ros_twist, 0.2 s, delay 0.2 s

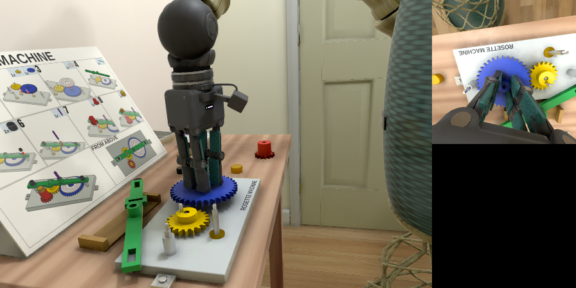R 489 254 58, 0 0 -100, 33 94 0, 19. Camera 272 726 268, 36 -89 -29, -93 -35 -8

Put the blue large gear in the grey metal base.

twist: {linear: {x: 0.000, y: 0.000, z: -0.029}, angular: {x: 0.00, y: 0.00, z: 0.00}}
gripper: {position: 0.017}
